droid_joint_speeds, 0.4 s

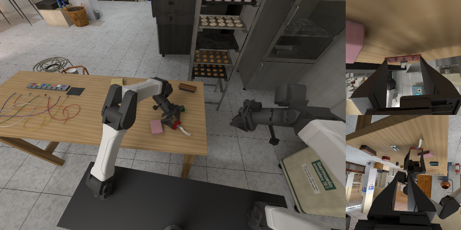R joints 4 -14 113 43 48 -44, 370 -187 190, 40 70 -59, -88 48 -3, 20. L joints 19 46 70 74 43 -103, 435 70 24, -34 -66 -67, 89 -47 0, 64. Camera 27 12 648, 59 10 -80, 16 -99 0

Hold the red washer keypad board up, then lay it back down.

[0.00, 0.00, 0.00, 0.00, 0.00, 0.00, 0.74, 0.02, 0.00, 0.03, -0.06, 0.08, 0.04, 0.19]
